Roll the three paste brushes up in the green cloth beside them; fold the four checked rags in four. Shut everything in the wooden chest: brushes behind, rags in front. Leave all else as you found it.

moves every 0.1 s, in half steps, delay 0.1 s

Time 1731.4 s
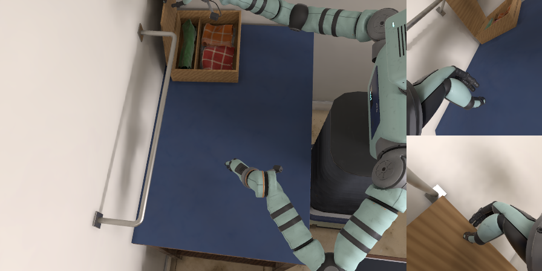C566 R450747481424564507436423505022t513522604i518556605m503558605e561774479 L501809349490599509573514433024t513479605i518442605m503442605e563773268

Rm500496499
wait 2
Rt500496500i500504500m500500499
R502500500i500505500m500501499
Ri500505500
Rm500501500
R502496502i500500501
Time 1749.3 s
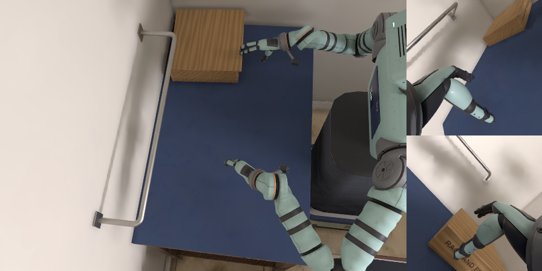C566 R519802459443582501418443502080t512489603i518589604m503590605e624817476 L504803346483598514577522440081t513511603i518412605m503410605e568771263

R499472466501494490500 L507486495503498504500
R498472468501494490500 L505486493503496504500
R498472468499494492500 L507488495502496502500
R495472466499494492500 L507486495501496504500
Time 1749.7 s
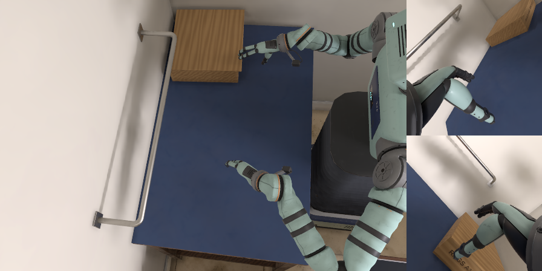C566 R518796451449586499414449498080t512489603i518589604m503590605e614817475 L505800345481597515578524442081t513511603i518412605m503410605e570770262

R495474464501494492500 L505486495501496504500
R495474464501494492500 L505486495502496502500
R493474465501494492500 L507486495502496502500
R493474467501496492500 L507486495503496504500
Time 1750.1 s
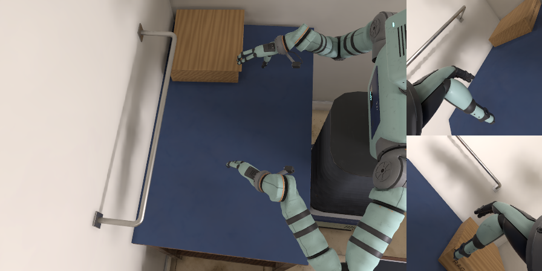C566 R517791443454589498411454494080t512489603i518589604m503590605e602815472 L506798344478596515579527445081t513511603i518412605m503410605e571769260

R495474466499496492500 L505486495503494504500
R495474466499494492500 L508486497503496504500
R494476469501494492500 L508486497503496504500
R494478471501496494500 L506488497
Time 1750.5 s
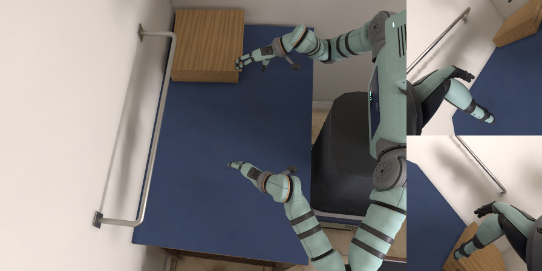C566 R515786436460592496409460490080t512489603i518589604m503590605e591813467 L507795343475595516580530448081t513511603i518412605m503410605e573769259

R497482478499496496500 L504492497500498502500
R500486488 L504492497500498502500
R501492496500500498500
hold
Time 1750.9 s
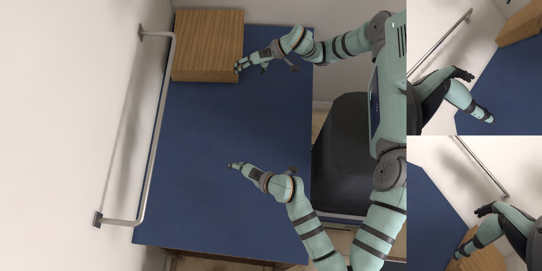C566 R515784432463593496408463489080t512489603i518589604m503590605e586811465 L507794342474595516580531449081t513511603i518412605m503410605e574768259

hold
hold
hold
hold
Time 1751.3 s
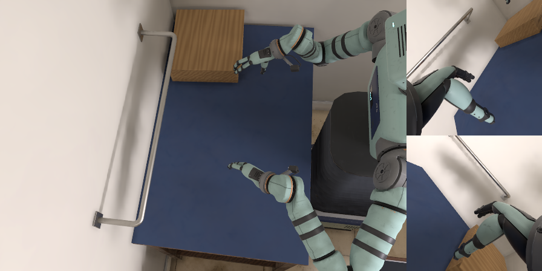C566 R515784432463593496408463489080t512489603i518589604m503590605e586811465 L507794342474595516580531449081t513511603i518412605m503410605e574768259

R502498502
hold
hold
hold
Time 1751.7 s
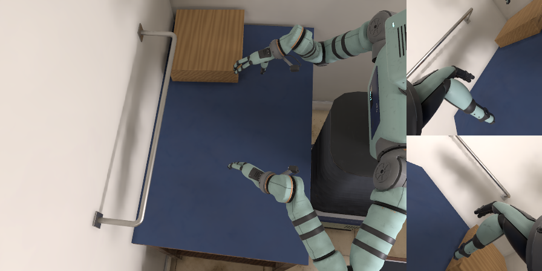C566 R515784432463593496408463489080t512489603i518589604m503590605e586811465 L507794342474595516580531449081t513511603i518412605m503410605e574768259

hold
hold
hold
hold
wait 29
done
